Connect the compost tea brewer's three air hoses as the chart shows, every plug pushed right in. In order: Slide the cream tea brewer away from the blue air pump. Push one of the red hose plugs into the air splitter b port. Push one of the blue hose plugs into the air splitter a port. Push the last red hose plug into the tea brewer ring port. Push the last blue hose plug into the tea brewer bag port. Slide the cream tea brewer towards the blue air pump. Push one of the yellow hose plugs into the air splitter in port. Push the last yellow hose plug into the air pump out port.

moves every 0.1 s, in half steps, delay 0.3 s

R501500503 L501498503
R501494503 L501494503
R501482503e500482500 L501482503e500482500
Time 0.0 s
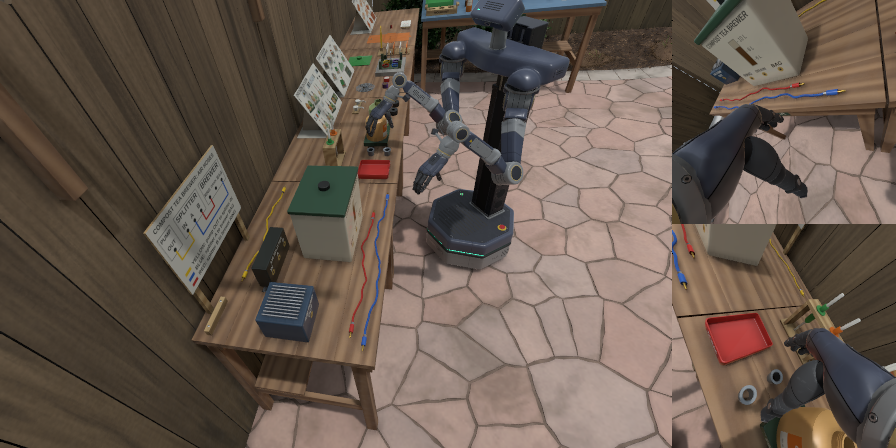C545 R524728629500600500409500458096t515488623i521606624m504606625r487607622l472604602e601722618 L561738531500600500591500542096t515512623i521394624m504394625r487393622l472396602e642739535

R501466503e502466501 L501466503e502466501
R503454502e500456500 L503452502e498456499
R502448504e494454499 L502446504e493454496
R501450503e494454499 L501450503e493454496
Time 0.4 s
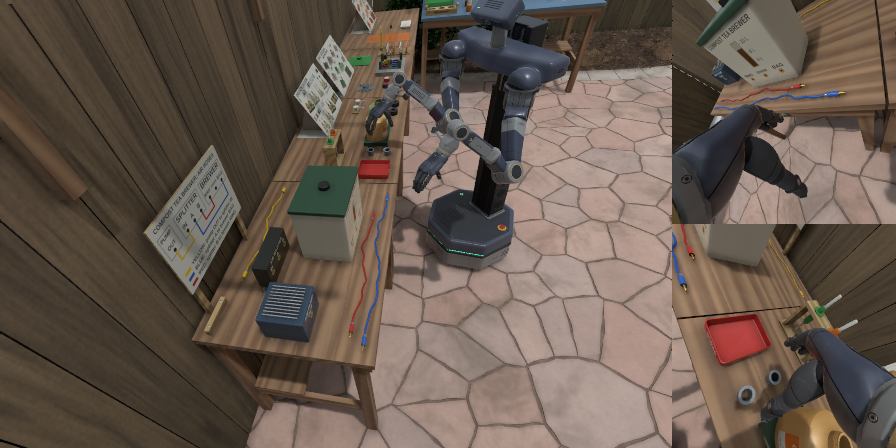C545 R523725629500600500409500458096t515488623i521606624m504606625r487607622l472604602e601721618 L561735531500600500591500542096t515512623i521394624m504394625r487393622l472396602e642737535

R499460502e497460501 L499460502e498460499
R501464503e500464500 L501462503e500462500
R502462504e500464500 L501462503e499462502
R502462504e502464501 L502462501e501462503
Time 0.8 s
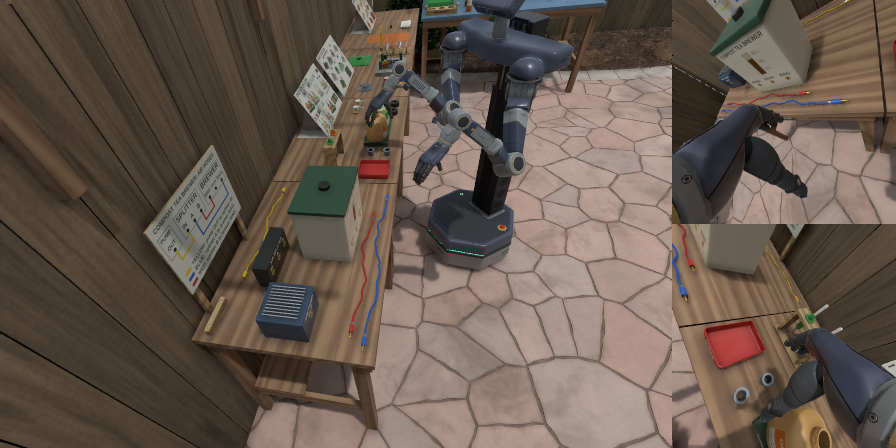C545 R524715629500600500409500458096t515488623i521606624m504606625r487607622l472604602e600710617 L561724531500600500591500542096t515512623i521394624m504394625r487393622l472396602e641727535

R501472503e505468503 L501470503e506468506
R501488503 L502486504
hold
R502500501
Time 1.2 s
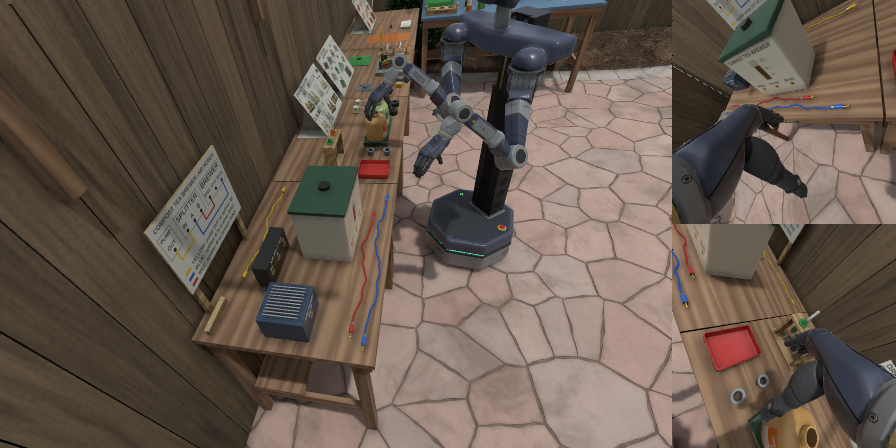C545 R524707629500600500409500458096t515488623i521606624m504606625r487607622l472604602e601702618 L561716531500600500591500542096t515512623i521394624m504394625r487393622l472396602e642719535

hold
hold
hold
Ri499500500m500495500r500499500
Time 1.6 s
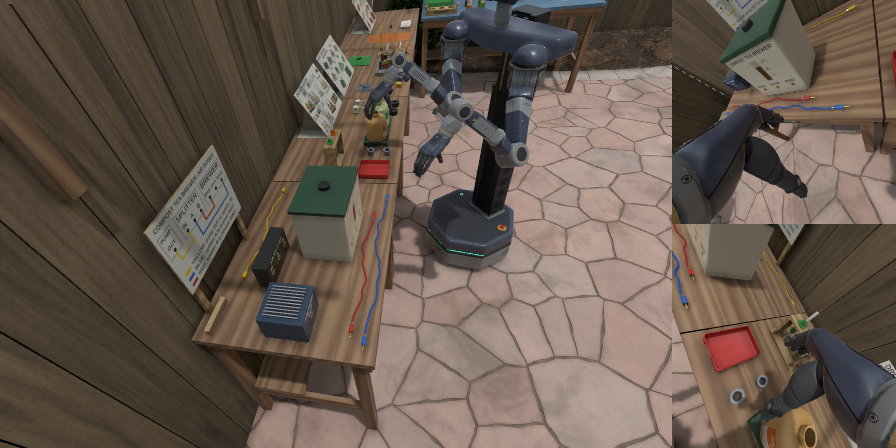C545 R524706629500600500409500458096t515488623i521606624m504606625r487607622l472604602e601700618 L561716531500600500591500542096t515512623i521394624m504394625r487393622l472396602e642717535

Ri497500500m500471496r500482501l500495503
Ri495500500m501447477r501452490l503467506
Ri495500500m502447460r502438461l507440489
Rm502469456r502456449l507443460
Rm501489471l502471455
Rr501498481
